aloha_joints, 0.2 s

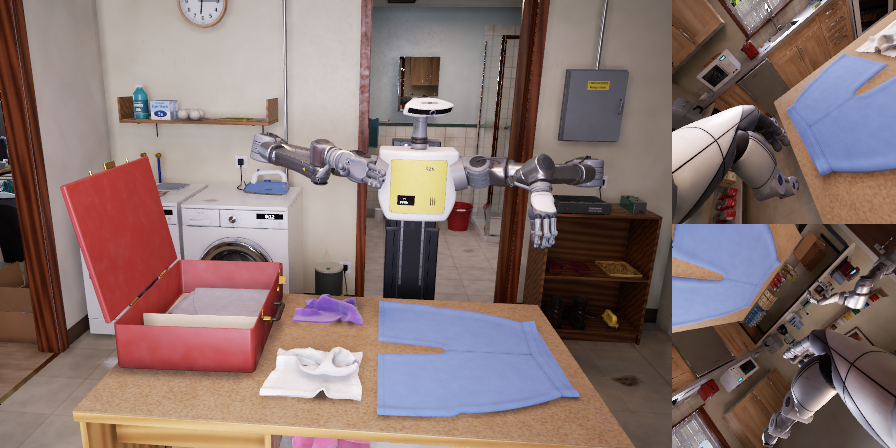R joints 81 88 -77 121 14 -6 -20, 686 -212 463, 99 15 6, -13 94 -32, 104, tips 9 -10 133, 25 112 135, 7 113 135, -11 113 131. L joints 59 84 -49 130 64 -74 65, 599 327 262, 0 0 -100, -100 0 0, 49, tips 13 -18 134, 25 -83 136, 7 -84 136, -11 -84 131. Torso joints 687. Base. Camera 2174 -161 729, -96 -7 -27, -8 100 1
[1.030, 1.465, -0.861, 2.268, 1.114, -1.290, 1.127, 0.47, 0.013, -0.018, 0.134, 0.025, -0.083, 0.136, 0.007, -0.084, 0.136, -0.011, -0.084, 0.131, 1.414, 1.531, -1.351, 2.111, 0.248, -0.100, -0.351, 1.00, 0.009, -0.010, 0.133, 0.025, 0.112, 0.135, 0.007, 0.113, 0.135, -0.011, 0.113, 0.131, 0.687, 0.000, 0.000, 0.000]

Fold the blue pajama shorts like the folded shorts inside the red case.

[1.029, 1.465, -0.861, 2.267, 1.114, -1.289, 1.127, 0.47, 0.014, -0.019, 0.134, 0.025, -0.083, 0.136, 0.007, -0.084, 0.135, -0.011, -0.083, 0.131, 1.423, 1.449, -1.319, 2.144, 0.450, -0.394, 0.028, 1.00, 0.009, -0.010, 0.133, 0.025, 0.112, 0.135, 0.007, 0.113, 0.135, -0.011, 0.113, 0.131, 0.688, 0.000, 0.000, 0.000]
